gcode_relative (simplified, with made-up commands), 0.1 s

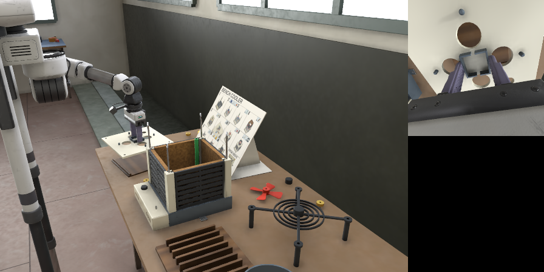R 542 131 126, 0 0 -100, -17 98 0, 47. Base. Camera 231 -1260 725, 38 84 -40, 91 -42 -2

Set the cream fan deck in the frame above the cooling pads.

G91 G1 X1.8 Y-3.3 Z23.0 A0.0 B0.0 C-0.5 S35.2
